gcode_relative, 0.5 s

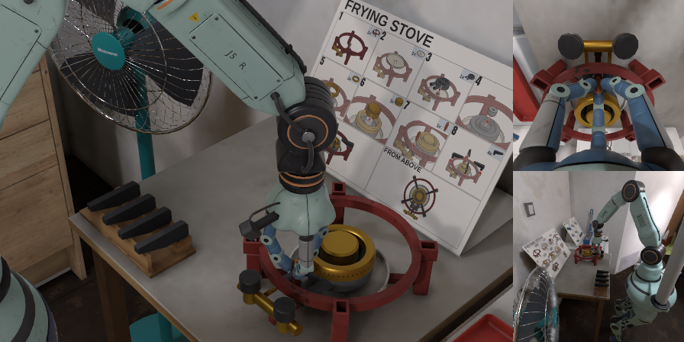R 408 -162 106, -2 1 -100, 25 97 0, 7, tips 0 -12 146, 10 6 147, -9 5 146. Base. Camera 4 -892 909, 34 72 -61, 90 -43 -1

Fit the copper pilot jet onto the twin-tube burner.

G91 G1 X0.0 Y0.0 Z-5.2 A0.0 B0.0 C0.0 S0.0
